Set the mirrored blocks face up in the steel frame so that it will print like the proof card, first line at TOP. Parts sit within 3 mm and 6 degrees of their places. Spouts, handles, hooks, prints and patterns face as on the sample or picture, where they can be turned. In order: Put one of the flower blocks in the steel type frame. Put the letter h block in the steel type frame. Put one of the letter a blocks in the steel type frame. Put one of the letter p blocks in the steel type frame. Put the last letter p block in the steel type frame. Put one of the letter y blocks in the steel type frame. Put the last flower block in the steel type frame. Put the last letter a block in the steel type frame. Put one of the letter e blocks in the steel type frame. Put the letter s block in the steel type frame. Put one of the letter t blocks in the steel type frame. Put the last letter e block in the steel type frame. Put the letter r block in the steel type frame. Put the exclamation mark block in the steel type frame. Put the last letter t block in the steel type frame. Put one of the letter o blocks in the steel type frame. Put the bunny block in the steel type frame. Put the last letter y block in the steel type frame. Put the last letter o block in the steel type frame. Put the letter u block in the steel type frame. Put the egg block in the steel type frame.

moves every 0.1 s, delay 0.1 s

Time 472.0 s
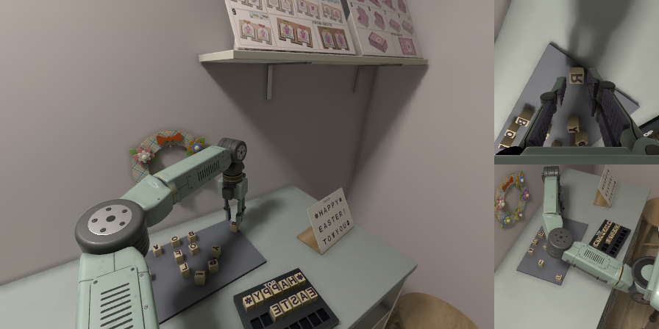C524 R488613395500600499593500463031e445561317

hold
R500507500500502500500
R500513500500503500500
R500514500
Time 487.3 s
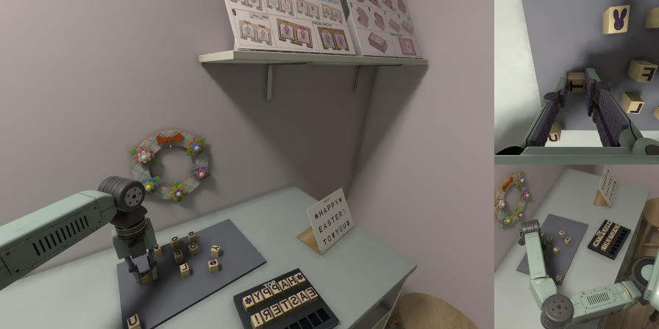C524 R432620346500600500584500555024e406558260

R500498500
R500491500
R502482500500501500500
R514475497500506500500
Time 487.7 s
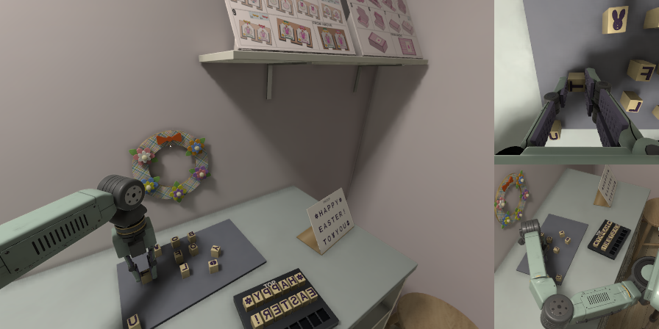C524 R432619346500600500584500555023e406557260

R528471495500512500500
R543478491500519500500
R554486489500524500500
R557493488499526500500
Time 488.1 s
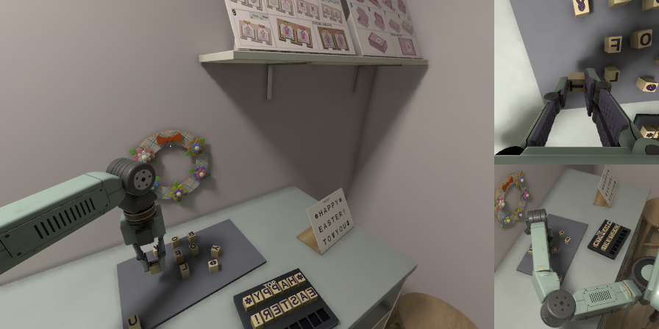C524 R443607344500600501592500539023e408552261

R558495488499526499500
R558497488499526499500
R557498488500526499500e510502529
R559498488500526499500e513502533
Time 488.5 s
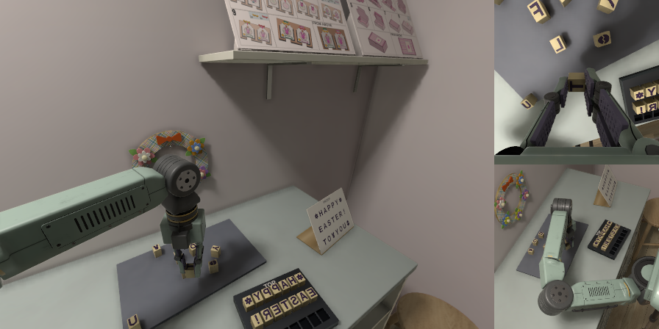C524 R465605339499600500600501506023e411550269

R558499489500525499500
R559500488500526499500
R558501488500526500500
R558502488500526500500
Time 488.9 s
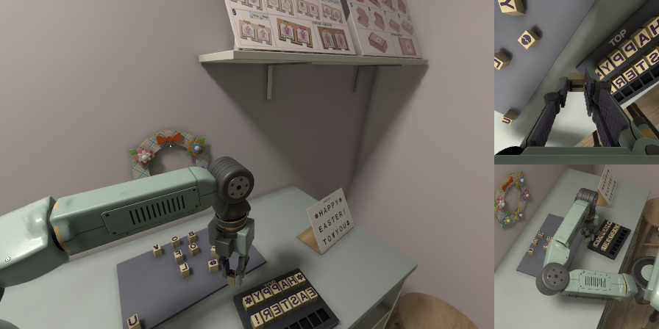C524 R495604333500600500592501462023e419549285

R557503489499525499500e532516548
R557504489499525499500e536521549
R558506488500526499500e542510542
R554507489501524499500e543502533
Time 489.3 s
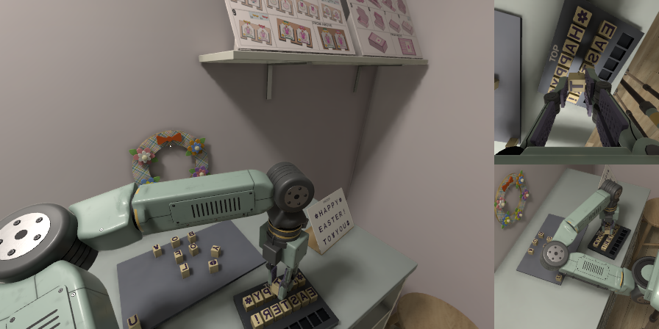C524 R521605328499600499570500429023e434553305

R549509490500522499500e541505529
R535511493500515499500
R520511496500509499500
R509507498
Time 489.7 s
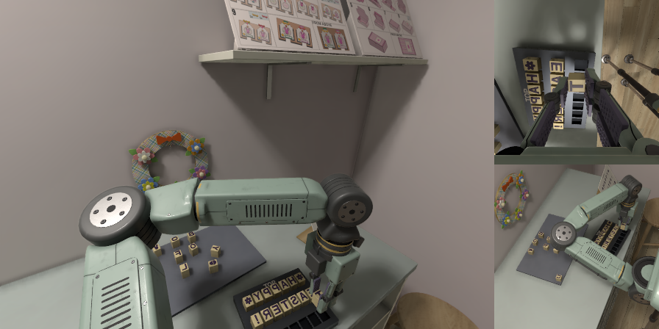C524 R541609324499600500544500410023e451554318

R503502500500501500500
hold
R499500500
R499501500
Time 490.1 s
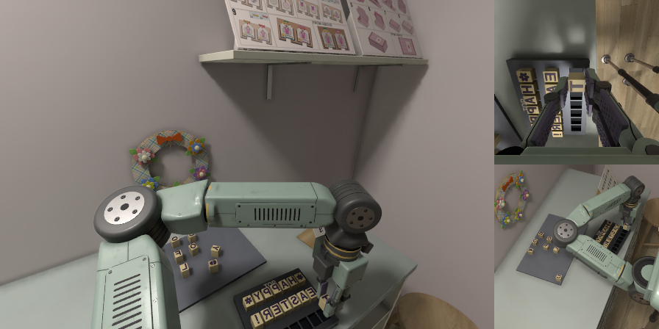C524 R544611323500600500541500409023e454555319

R499506500
R499511500
R500512500
R500511500
